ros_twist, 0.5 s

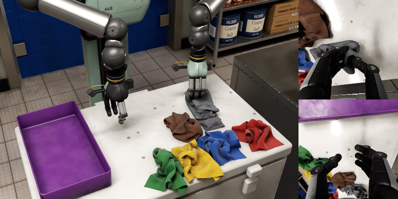R 588 -201 971, -1 0 -100, -100 1 1, 34, tips 0 -26 145, 23 25 147, 0 25 147, -23 25 147. L 526 149 915, 9 -3 -100, -91 41 -9, 4, tips 0 8 142, 23 -8 145, 0 -13 147, -23 -8 145. Base. Camera 1524 -527 1780, -72 34 -60, 43 90 0

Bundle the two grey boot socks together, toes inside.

right_twist: {linear: {x: 0.000, y: -0.001, z: 0.000}, angular: {x: 0.00, y: 0.00, z: 0.00}}
right_gripper: {position: 0.034}
right_thumb: {thumb_x: 0.000, thumb_y: 0.000, thumb_z: 0.000}
right_index: {index_x: 0.000, index_y: 0.000, index_z: 0.000}
right_middle: {middle_x: 0.000, middle_y: 0.000, middle_z: 0.000}
right_ring: {ring_x: 0.000, ring_y: 0.000, ring_z: 0.000}
left_twist: {linear: {x: 0.048, y: -0.003, z: 0.037}, angular: {x: 0.07, y: 0.25, z: 0.26}}
left_gripper: {position: 0.000}
left_thumb: {thumb_x: 0.000, thumb_y: 0.000, thumb_z: 0.000}
left_index: {index_x: 0.000, index_y: 0.000, index_z: 0.000}
left_middle: {middle_x: 0.000, middle_y: 0.000, middle_z: 0.000}
left_ring: {ring_x: 0.000, ring_y: 0.000, ring_z: 0.000}
cmd_vel: {linear: {x: 0.000, y: 0.000}, angular: {z: 0.000}}
